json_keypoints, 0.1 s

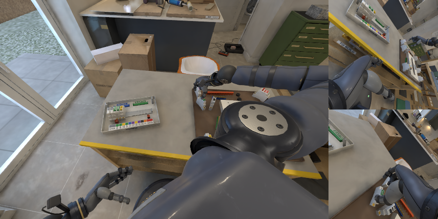R 335 -537 137, 0 0 -100, 94 -34 0, 38, tips 15 10 124, 15 83 125, 6 43 74, -10 40 66, -22 39 59. L 235 9 116, -60 -78 -18, -76 49 42, 96, tips 15 12 123, 21 -106 124, 4 -106 125, -13 -107 122, -28 -104 102. Base. Head -43 53. Camera 104 -51 636, 45 -41 -79, -68 -73 0
{"right": {"points": [335.0, -537.9, 256.6, 308.1, -527.5, 136.6, 362.7, -547.2, 136.7], "thumb": [15.2, 10.2, 124.1], "index": [14.9, 83.2, 125.3], "middle": [6.4, 43.3, 73.9], "ring": [-9.8, 40.1, 65.9], "little": [-21.8, 39.5, 59.3]}, "left": {"points": [307.2, 102.4, 137.6, 191.1, 37.0, 140.4, 279.9, -19.8, 91.9], "thumb": [15.1, 12.0, 123.1], "index": [21.1, -105.7, 124.2], "middle": [4.0, -106.2, 125.3], "ring": [-12.5, -106.9, 121.5], "little": [-28.1, -104.4, 102.2]}, "base": [0.0, 0.0, 0.000], "head": [-0.748, 0.919]}

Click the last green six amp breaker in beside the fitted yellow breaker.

{"right": {"points": [318.0, -564.6, 248.7, 290.1, -555.3, 128.8, 345.1, -574.1, 128.6], "thumb": [15.2, 10.3, 124.1], "index": [14.5, 83.5, 125.2], "middle": [6.4, 43.6, 73.4], "ring": [-9.9, 40.0, 65.9], "little": [-21.7, 39.6, 59.0]}, "left": {"points": [307.6, 102.5, 137.4, 191.5, 37.1, 140.3, 280.3, -19.7, 91.7]}, "head": [-0.747, 0.919]}
